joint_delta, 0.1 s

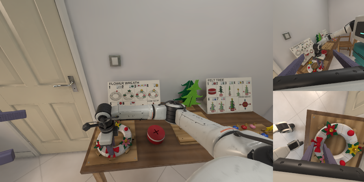R joints 63 29 -73 95 -113 95 3, 461 -119 831, 0 0 -100, 85 -53 0, 38. L joints 43 36 -9 107 -68 86 -38, 437 97 1164, 3 -96 -28, -100 -2 -3, 128. Torso joints 370. Base. Head -36 30. Camera 143 -53 1364, 70 -51 -50, -59 -81 0

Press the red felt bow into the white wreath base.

R528505518521530536511500 B500500500 E500500
